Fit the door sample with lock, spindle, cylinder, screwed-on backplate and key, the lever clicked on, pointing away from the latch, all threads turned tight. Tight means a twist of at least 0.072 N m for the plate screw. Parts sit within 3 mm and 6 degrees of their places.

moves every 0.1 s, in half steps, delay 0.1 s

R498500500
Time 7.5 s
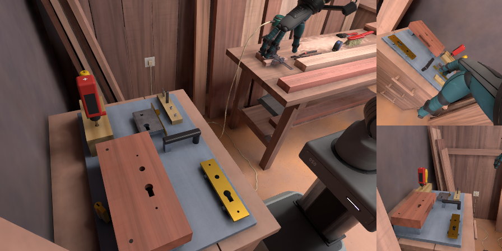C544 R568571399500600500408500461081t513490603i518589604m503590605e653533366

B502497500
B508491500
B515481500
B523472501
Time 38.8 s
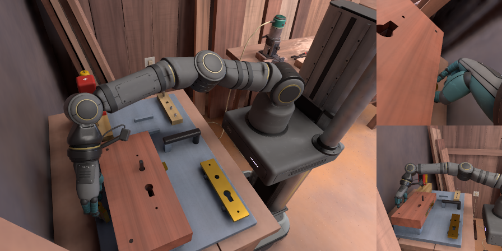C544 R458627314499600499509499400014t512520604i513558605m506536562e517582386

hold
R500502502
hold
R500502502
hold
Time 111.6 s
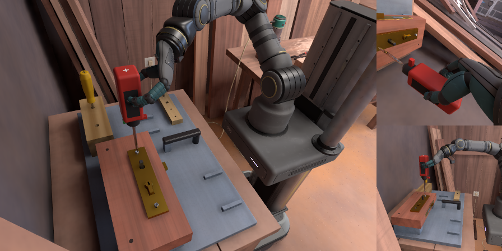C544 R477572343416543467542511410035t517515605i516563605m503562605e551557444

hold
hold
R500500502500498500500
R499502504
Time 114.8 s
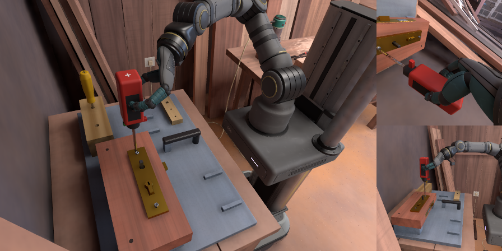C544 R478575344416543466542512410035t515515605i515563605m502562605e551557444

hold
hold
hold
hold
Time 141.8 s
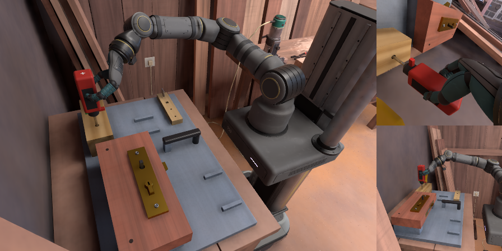C544 R444595373416543467543516411035t518514605i516562605m503561604e537583450

hold
hold
hold
Rt500530491i501481495m501491497
Rt500510498i500494499m500497499
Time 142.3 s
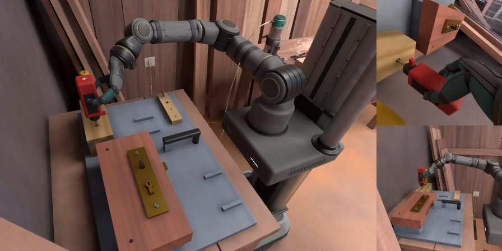C544 R444598373416543467543515411035t518514605i516562605m503561604e537584450

Rt500499500i500501500m500501500
Rt499499500
Rt499498500i500502500m500502500
Rt499498500i500502500m500502500
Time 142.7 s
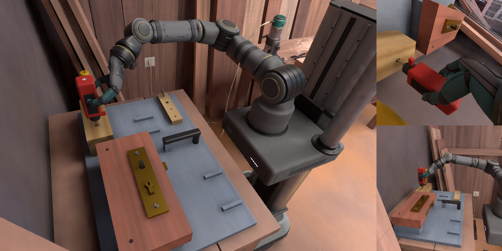C544 R444597373416543467543516411040t519512605i516564605m503563604e537584450

Rt498495499i500506500m500506500
Rt497491499i501511500m500511500
Rt496490499i501513500m500513500
Rt496493500i501508500m500509501
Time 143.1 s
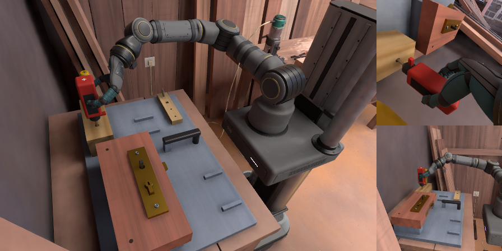C544 R444597373416543467543516411053t516506604i516572605m503571605e537584450

Rt497497500i501502500
Rt498500500
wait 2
R519490506
R538480514
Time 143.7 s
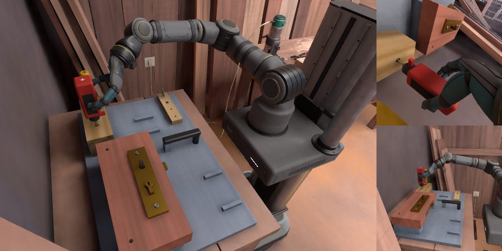C544 R444597373416543467543516411063t513502604i517577605m503577606e537584450

R549474519
R543478518
R527486510
R511494504
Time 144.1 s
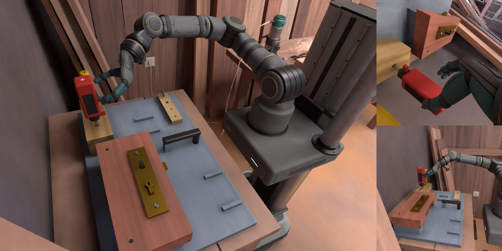C544 R451594375416543467543516411063t513502604i517577605m503577606e543582454

hold
hold
R515498514496506489500t500504500i500497500m500497500
R531500529490514479500t500510500i500491500m500492500
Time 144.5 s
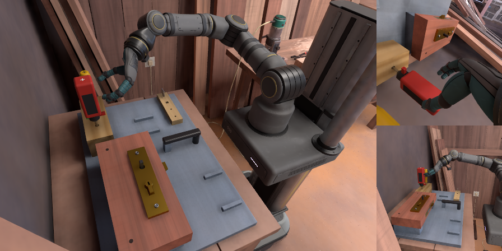C544 R453593376416543467543515411063t513502604i517577605m503577606e544582455

R540504543484524468500t500513500i500488500m500488500
R536512549482532461500t500513500i500488500m500488500
R534516552483536457500t500512500i500488500m500488500
R534518552483538457500t500510500i500488500m500488499
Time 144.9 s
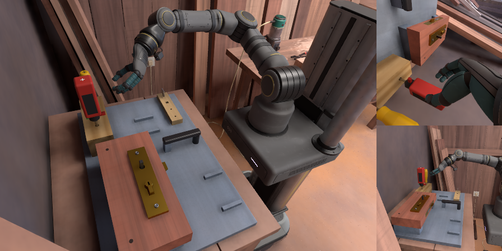C544 R460594384422557475530499405038t513515604i517564605m503565606e552579459

R534518552484542460500t500508500i500495500m500494500
R534518552484544462500t500502500i500495500m500494500
R534518552486546462500t500503500
R533518554487546464500t500502499i500496499m500498499
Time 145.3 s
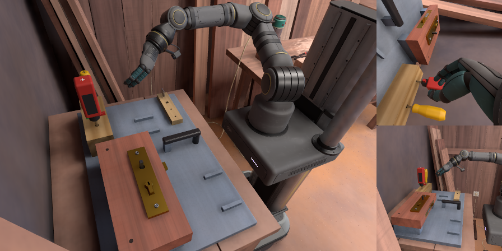C544 R467598394433573488502485401021t513522604i517556605m503556606e564573460

R533520554487548464500t501514496i500490497m501495498
R531522554489550465500t500501500i500499500m500499500
R531526554487550464500t501508498i500495499m500497499
R531528556487550464500t499494502i500505502m500502501
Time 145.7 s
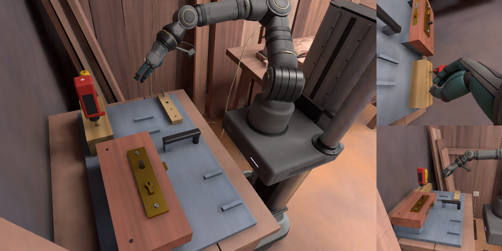C544 R473602405449586500468481407010t513529603i517550604m503552605e576564457

R530528558485550464500
R530530558486550462500
R528532559484550462500
R526538559484550460500
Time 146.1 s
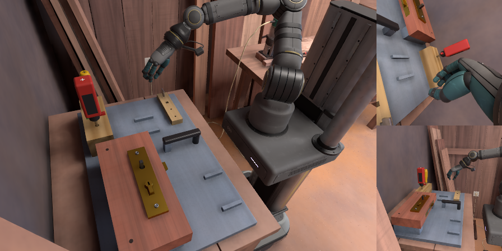C544 R480608416471596504437484424016t512525604i517553606m504554605e583555451

R525548556486550460500
R523560552490546463500
R517564536495532474500
R510558521497518485500
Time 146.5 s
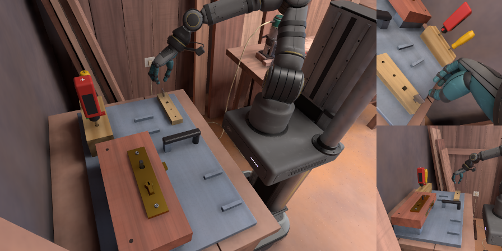C544 R485618426495600500415496448017t512524604i517554606m504554605e584549445

R504536509500508492500
R502516502
R500504500
hold
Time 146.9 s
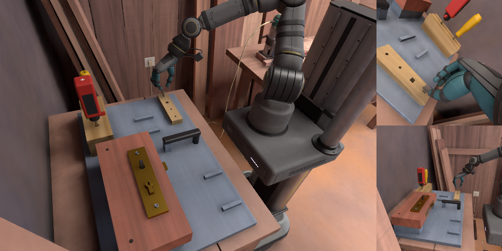C544 R487624428500600500412500453017t512524604i517554606m504554605e581548444

hold
hold
hold
R496500499
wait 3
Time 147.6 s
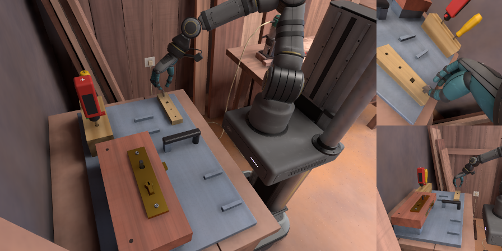C544 R486624428500600500412500453017t512524604i517554606m504554605e581548444

R496512499500502502500
R496524499500504502500
R496532499
R498530500
R498520500
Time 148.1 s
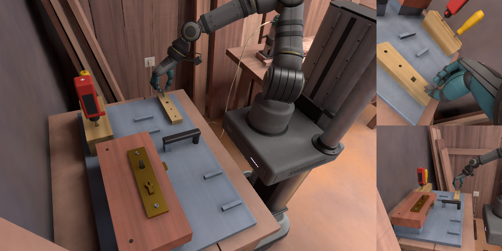C544 R486627428499600500411499455017t512524604i517554606m504554605e579549445

hold
hold
hold
Rt500503500i500496500m500497500
Rt500505500i500494500m500495500
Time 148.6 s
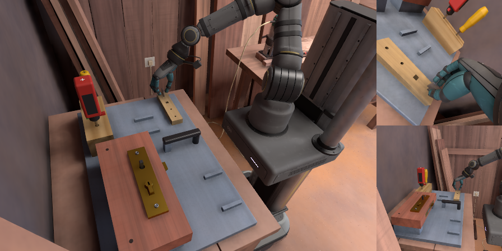C544 R486630428499600500411499455017t512524604i517554606m504554605e578549445

Rt500505500i500494500m500495500
Rt500505500i500493500m500495500
Rt500504500i500493500m500495500
Rt500504500i500494499m500495500
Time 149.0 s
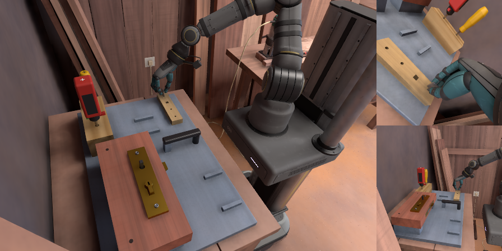C544 R486630428499600500411499455007t512529604i517548606m504549605e578549445

Rm500495500
Rt501503499i500496499m500500499
Rt501509497i500496499m500500499
Ri500498499
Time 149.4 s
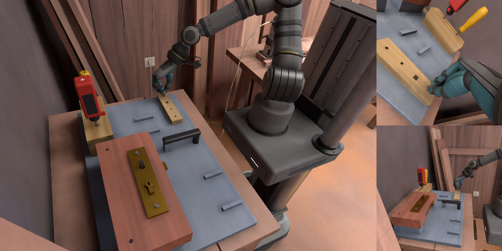C544 R486630428499600500411499455001t512529605i518542605m504544605e578549445

Rt501511497i500495498m500498499
Rt501509498i499494498
R498496500
R498476500
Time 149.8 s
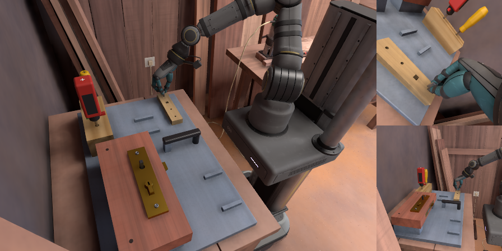C544 R486630428499600500411499455000t513532605i518544606m503544605e578549445

R499452496
R502432482
R504424462
R509422432
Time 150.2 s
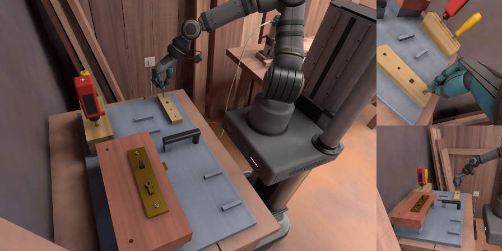C544 R486623427499600500411499455000t512531605i518543606m503544605e581547443

R512424406
R513432390500502500500
R513444382
R511456375498502502500e508480463
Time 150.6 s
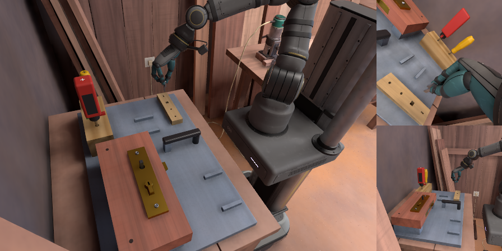C544 R488609412499600500411499455000t512531605i518543606m503545605e586541434

R509468371498502502500e497488477
R508476371497504503500e485490484
R506484368e473490482
R504486366497504503500e465486474
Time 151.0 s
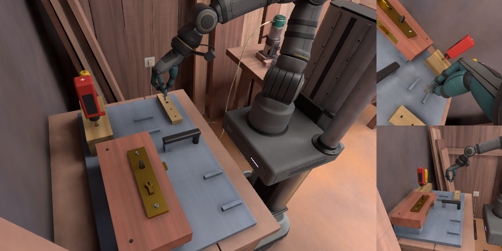C544 R490602389498600500410498457000t512531605i518543606m503545605e586538428

R504488366497504503500e461486465
R504488368497504503500e458484456
R506488368497504503500e458484448
R504488368495504503500e458486438
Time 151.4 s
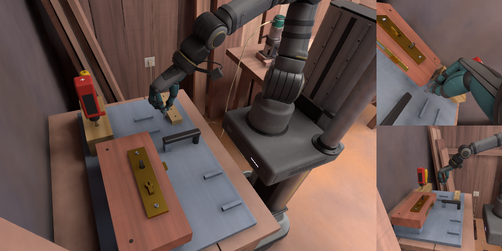C544 R491600365496600499409496459000t512531605i518543606m503545605e579535421

R504488368495504503500e465488425
R498496377497504503500e472490410
R492502388497504503500
R482512404
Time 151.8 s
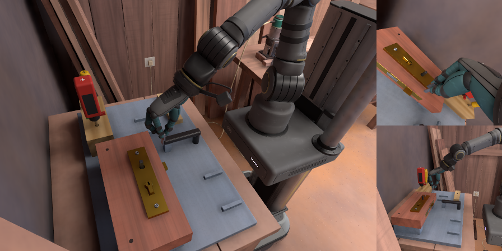C544 R492598341494600498408494462000t512531605i518543606m503545605e572533408

R475518419
R471520434
R473520447
R480516469
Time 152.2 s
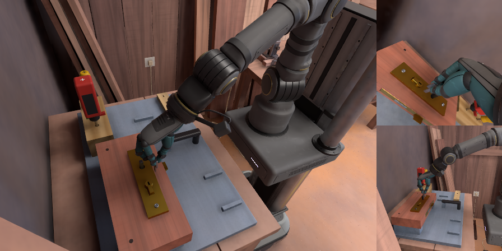C544 R489601325493600498407493463000t512531605i518543606m503545605e574534386

hold
hold
hold
hold
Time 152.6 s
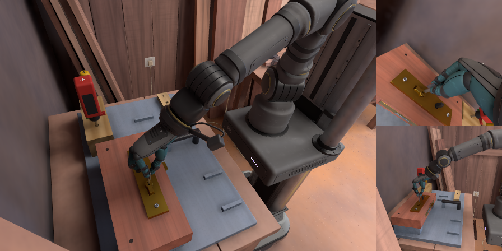C544 R487603320493600497408493463000t512531605i518543606m503545605e573536379

hold
hold
R499498504
hold
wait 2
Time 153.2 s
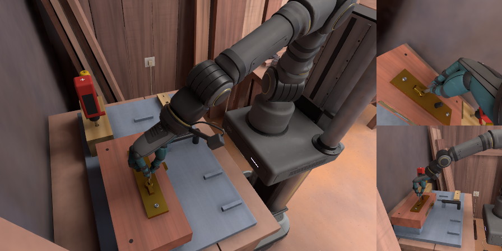C544 R487603321493600497408492463000t512531605i518543606m503545605e573536380

R496504499503506495500
R492508498504512491500
R492512498
R496514499503506497500
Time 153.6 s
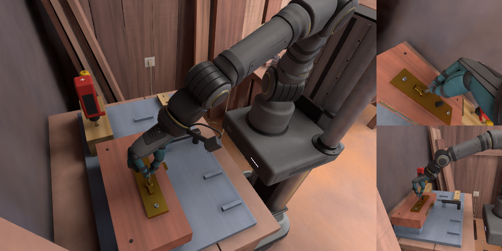C544 R486604320496600499406496467000t512531605i518543606m503545605e573537378

hold
hold
R498500502
hold
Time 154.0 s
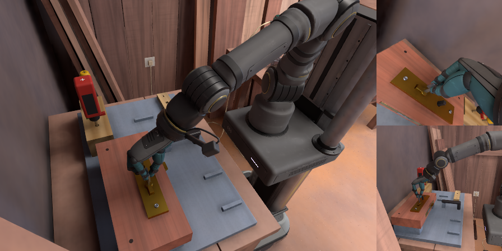C544 R486605320497600500405497468000t512531605i518543606m503545605e573538375

hold
R500510502
R500518502
R500522502
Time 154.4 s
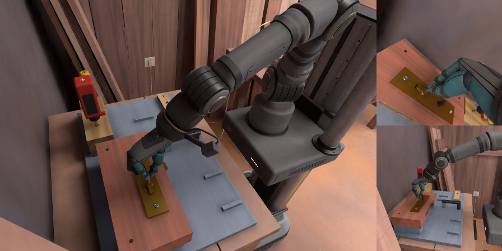C544 R486606321497600500405497468000t512531605i518543606m503545605e573538375

R498518500
R498512502
hold
hold
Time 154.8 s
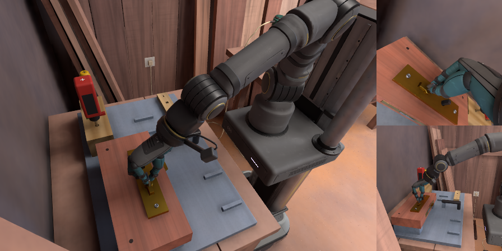C544 R486609320497600500405497468000t512531605i518543606m503545605e572539374

R500500502
hold
Rt501507498i500496499
Rt500502500i500499500m500499500
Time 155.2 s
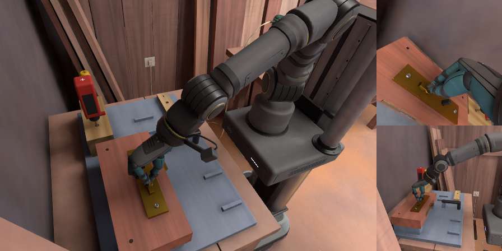C544 R486609320497600500405497468000t512531605i518543606m503545605e573539374

Rt500499500i500501500m500501500
Rt500499500m500502500
Rt500498500i500502501m500503500
Rt500498500i500503500m500503500
Rt500495499i499507500m500506500
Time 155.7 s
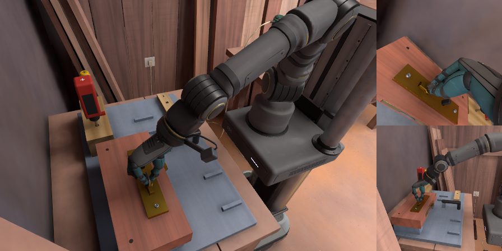C544 R486609321497600500405497468004t512529605i518545606m503547605e573539374

Ri500511500m500506500
Rt501497499i500507499
hold
hold
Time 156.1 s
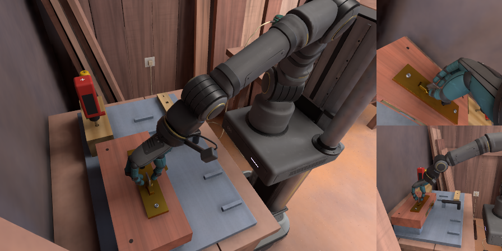C544 R486609321497600500405497468016t512525604i517553605m503553605e573539374

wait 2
R500476502500498500500t500494500i500506500m500506500
R504454509500494500500t500489500i500511500m500511500
R518454530499476504500
R535474557501456506500
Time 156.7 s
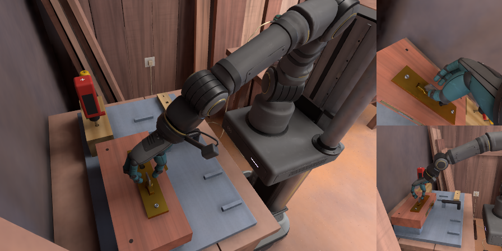C544 R486606321497600500406497467025t513521604i518558605m503558605e573538376

R547494574502440509500
R551504578504436511500
R552508579506434511500
R552510579506436511500e484524660
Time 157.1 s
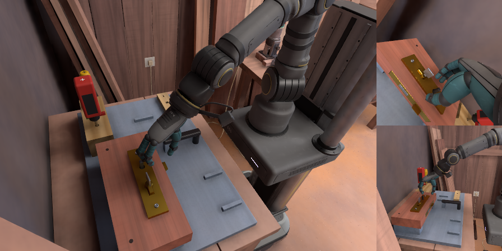C544 R493603332491600499421493439037t513514604i518564605m503564605e572533400

R552510579508436510500e487542657
R552510579508436510500e488560651
R550512580508434510500e487578645
R546514580508434510500e490592633
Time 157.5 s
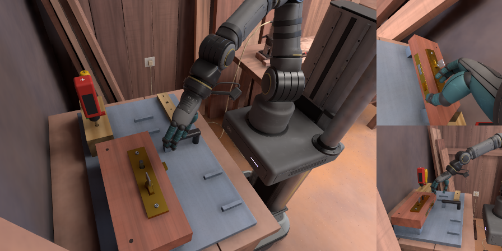C544 R503605346484599498452491413038t513514604i518564605m503564605e569539429

R542518581508436510500e493604619
R540520580508436510500e496608602
R539524582508436510500
R538528582508436510500
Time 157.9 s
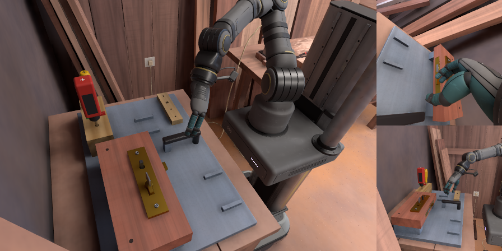C544 R511608360478597494492492401038t513514604i518564605m503564605e568557451

R532538579508438510500
R524550571508444510500
R512558550507458508500
R500556527505476503500
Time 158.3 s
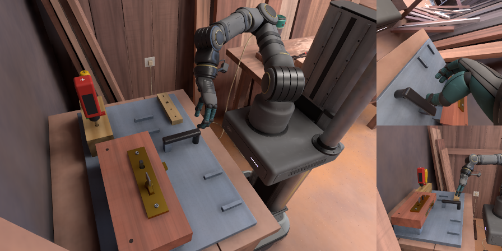C544 R517614374474596489530497405038t513514604i518564605m503564605e569575462

R496536511504490501500
hold
hold
hold
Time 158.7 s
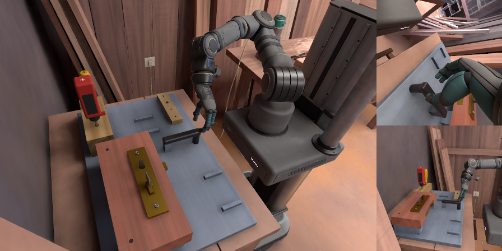C544 R517622378473596487541499409038t513514604i518564605m503564605e569579464

R498500500
hold
R498502498
hold
R498500498
hold
